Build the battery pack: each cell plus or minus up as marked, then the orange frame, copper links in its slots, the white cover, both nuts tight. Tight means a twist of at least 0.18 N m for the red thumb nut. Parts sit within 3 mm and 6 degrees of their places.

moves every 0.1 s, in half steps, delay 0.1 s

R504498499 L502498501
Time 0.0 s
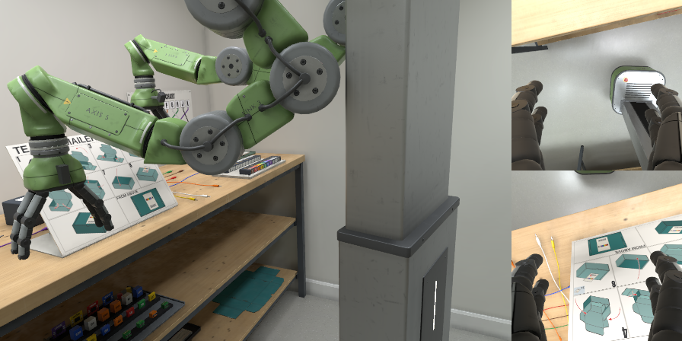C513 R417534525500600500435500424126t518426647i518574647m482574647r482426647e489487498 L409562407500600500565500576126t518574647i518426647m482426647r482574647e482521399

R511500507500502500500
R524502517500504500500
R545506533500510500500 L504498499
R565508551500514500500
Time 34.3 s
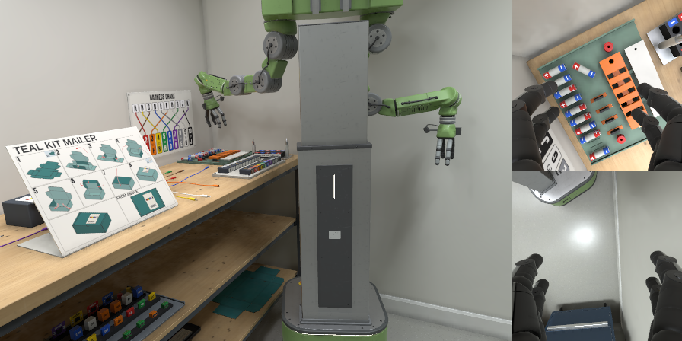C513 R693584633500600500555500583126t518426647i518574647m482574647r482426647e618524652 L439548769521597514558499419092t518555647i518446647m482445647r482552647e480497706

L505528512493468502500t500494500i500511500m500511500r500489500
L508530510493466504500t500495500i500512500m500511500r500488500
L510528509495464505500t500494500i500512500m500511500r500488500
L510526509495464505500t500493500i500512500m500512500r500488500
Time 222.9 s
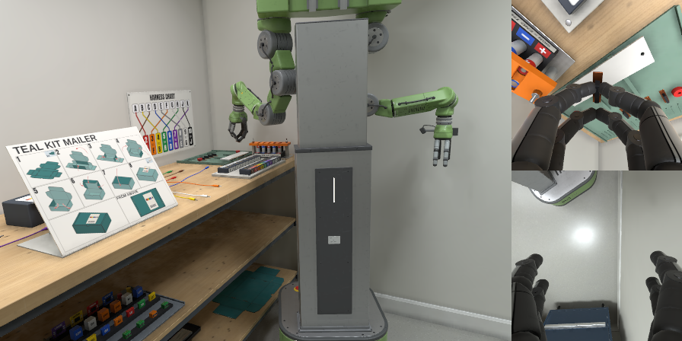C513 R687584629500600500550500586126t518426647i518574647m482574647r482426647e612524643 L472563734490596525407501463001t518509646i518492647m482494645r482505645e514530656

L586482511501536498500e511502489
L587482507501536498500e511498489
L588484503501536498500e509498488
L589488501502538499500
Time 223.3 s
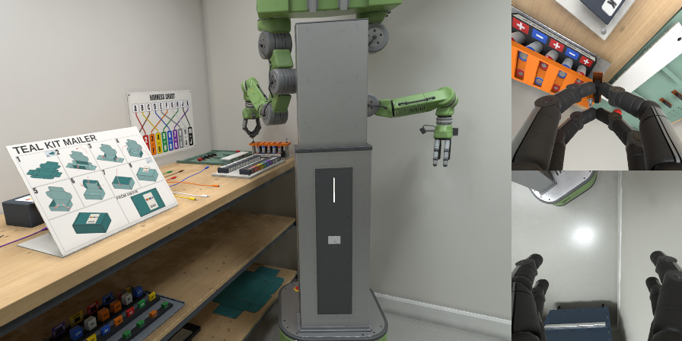C513 R688584629500600500550500586126t518426647i518574647m482574647r482426647e612524643 L493559737499596527400501493001t518509646i518492647m482494645r482505645e517529653

L590494497502538499500
L590498495501536498500
L589508491501534498500
L583514491501532498500
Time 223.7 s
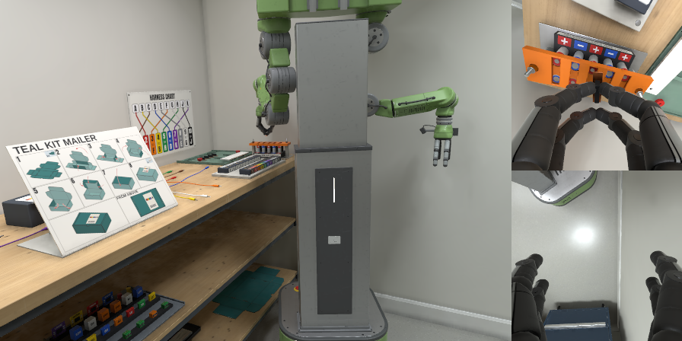C513 R688584629500600500550500586126t518426647i518574647m482574647r482426647e612524643 L513558736506596528402501521001t518509646i518492647m482494645r482505645e519529649

L564514492501524498500
L541510494501516498500
L518506496501508498500
L505502497
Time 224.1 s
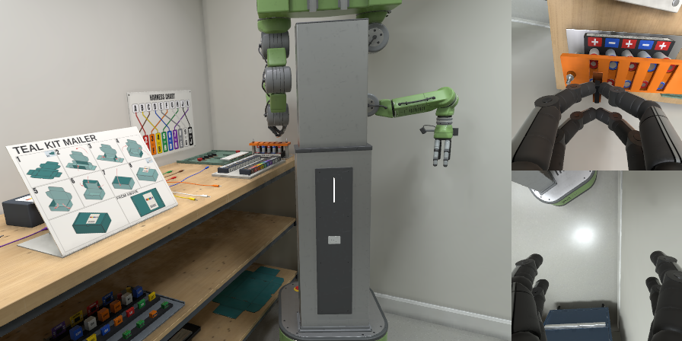C513 R688584629500600500550500586126t518426647i518574647m482574647r482426647e612524643 L526560735511596527407501536001t518509646i518492647m482494645r482505645e519530647

hold
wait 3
L498500499
hold
L498500499
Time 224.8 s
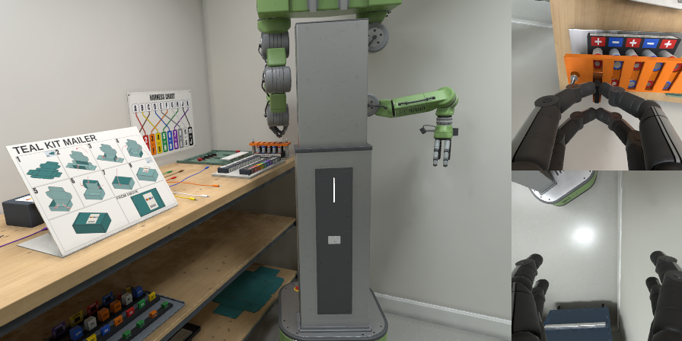C513 R688584629500600500550500586126t518426647i518574647m482574647r482426647e612524643 L526560735512596527407501536001t518509646i518492647m482494645r482505645e519530647

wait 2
L499502498
L501506498502500501500
L500510500504500499500
L500512500507502498500
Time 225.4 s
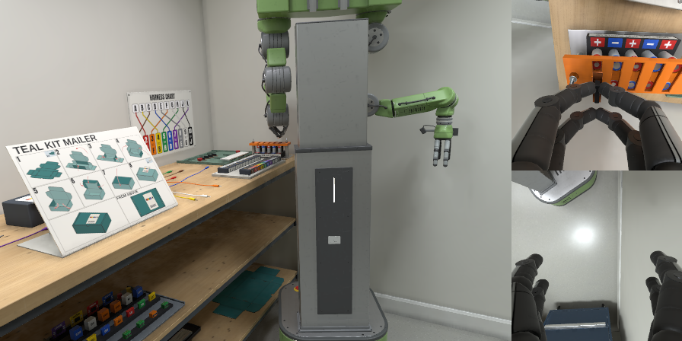C513 R688584629500600500550500586126t518426647i518574647m482574647r482426647e612524643 L526561735511596527407501536001t518509646i518492647m482494645r482505645e519531647

L499514498507500498500
L501514498507500498500
L501514498507500498500
L501514498505500497500
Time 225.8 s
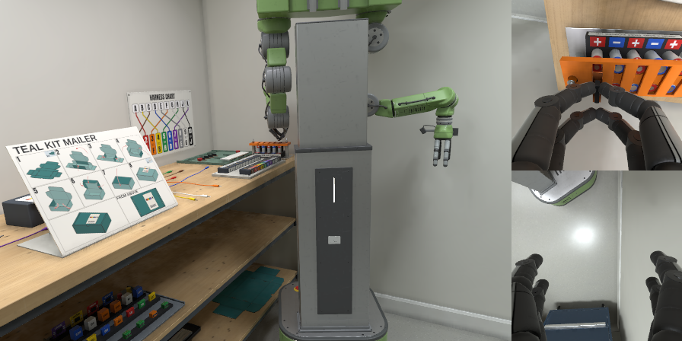C513 R688584629500600500550500586126t518426647i518574647m482574647r482426647e612524643 L526565735513594532407501537001t518509646i518492647m482494645r482505645e519533642

L500512500
L500510500
L500506500
L499504498
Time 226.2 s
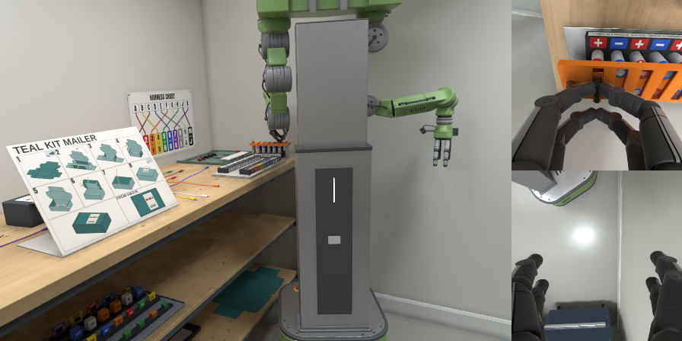C513 R688584629500600500550500586126t518426647i518574647m482574647r482426647e612524643 L526567735514593534407501537001t518509646i518492647m482494645r482505645e519533641

L497502495
L497500495
L499500496
L499500498
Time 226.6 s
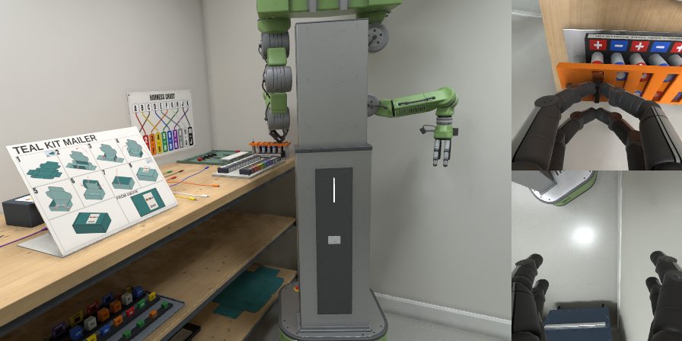C513 R688584629500600500550500586126t518426647i518574647m482574647r482426647e612524643 L526568735514593534407501537001t518509646i518492647m482494645r482505645e519533641

hold
hold
Lt500493497i500512495m500509496r500491496
Lt500498499i500504498m500503499r500497499
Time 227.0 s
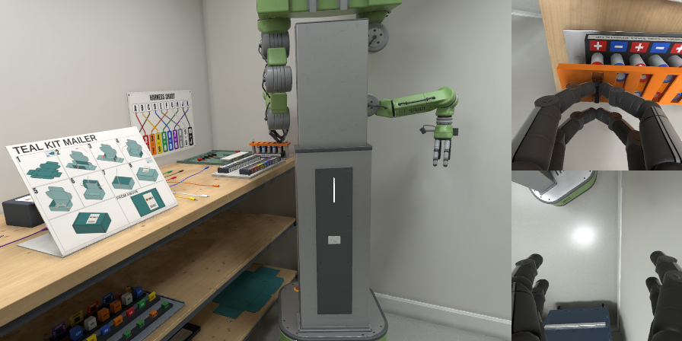C513 R688584629500600500550500586126t518426647i518574647m482574647r482426647e612524643 L526568734514593534407501537001t518509646i518492647m482494645r482505645e519533640

Lt500501500i500499500m500499500r500501500
Lt500501500m500499500r500501500
Lt500502500i500498500m500498500r500502500
Lt500502500i500498500m500498500r500502500
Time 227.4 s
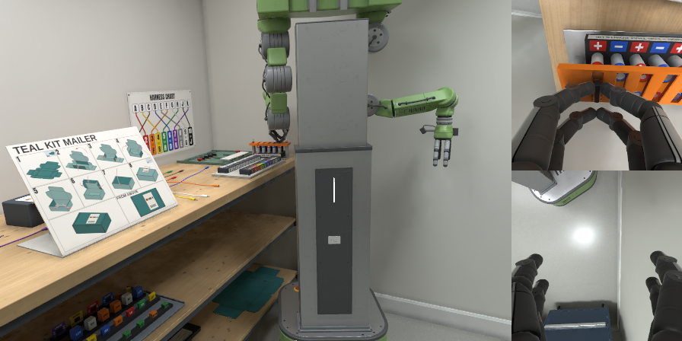C513 R688584629500600500550500586126t518426647i518574647m482574647r482426647e612524643 L526568734514593534407501537004t518510646i518490647m482492646r482507646e519533640

Lt500503500i500496500m500497500r500503500
Li500496500m500496500r500505500
Lm500496500r500505500
hold
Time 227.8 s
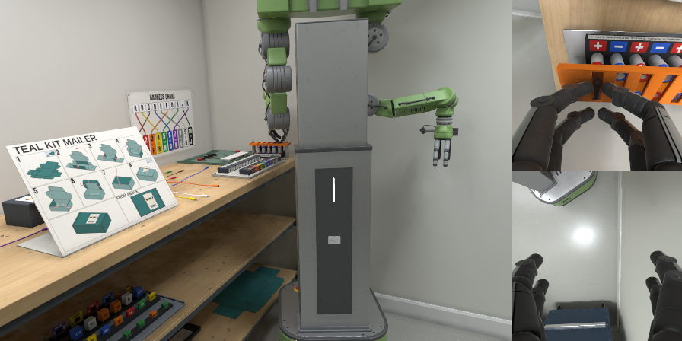C513 R688584629500600500550500586126t518426647i518574647m482574647r482426647e612524643 L526568734514593534407501537010t518513647i518487647m482490646r482510646e519533640

Lm500497501r500503501
L501494498
L501488498
L498480499
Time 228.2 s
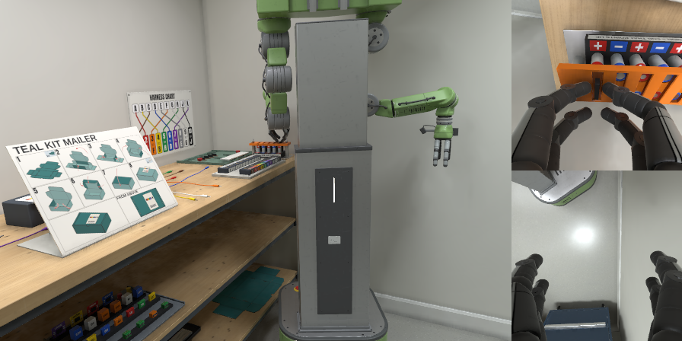C513 R688584629500600500550500586126t518426647i518574647m482574647r482426647e612524643 L526567734514593534407501537012t518514647i518485647m482486647r482514647e519533641

L498474499t500501500
L494474500500498500500
L486478505500494500500t500501500i500499500m500499500r500501500
L464474509498484499500t500501500
